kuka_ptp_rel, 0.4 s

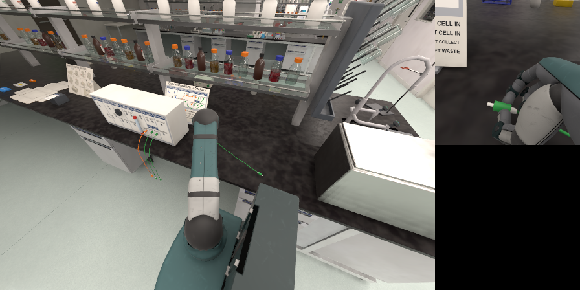R joints 65 58 90 -19 53, 388 -627 840, 61 -16 -78, -26 -97 0, 1, tips 18 34 106, 21 56 108, 7 44 66. Torso joints 642. Base. Head -66 46. Camera -27 99 1595, 29 -64 -72, -91 -41 0

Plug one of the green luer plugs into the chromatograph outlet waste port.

PTP_REL {A1 -1.67, A2 -13.36, A3 19.33, A4 -10.36, A5 9.22}
GRIP(0.0)
SET_thumb({thumb_x 0.8, thumb_y 2.9, thumb_z -2.4})
SET_index({index_x 1.4, index_y -2.2, index_z -1.6})
SET_middle({middle_x 0.0, middle_y 1.1, middle_z -3.6})
